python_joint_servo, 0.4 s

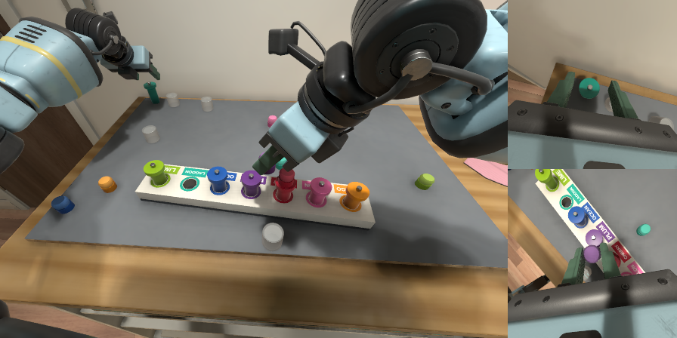R joints 126 23 -71 113 -91 80 27, 452 34 147, 19 46 -87, 91 -42 -2, 26. L joints 119 37 -68 46 -120 59 19, 806 453 103, 69 13 -71, 18 -98 0, 55. Torso joints 327. Base. Head 10 46. Camera 219 14 369, 68 12 -72, 17 -98 0
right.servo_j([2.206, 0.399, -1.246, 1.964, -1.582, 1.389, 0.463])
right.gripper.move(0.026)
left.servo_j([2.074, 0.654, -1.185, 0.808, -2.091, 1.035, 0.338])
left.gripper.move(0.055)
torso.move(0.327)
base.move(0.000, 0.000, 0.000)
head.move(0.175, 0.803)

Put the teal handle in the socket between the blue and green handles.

right.servo_j([2.206, 0.346, -1.259, 1.905, -1.601, 1.382, 0.455])
right.gripper.move(0.000)
left.servo_j([2.041, 0.657, -1.187, 0.809, -2.097, 1.001, 0.346])
head.move(0.175, 0.801)
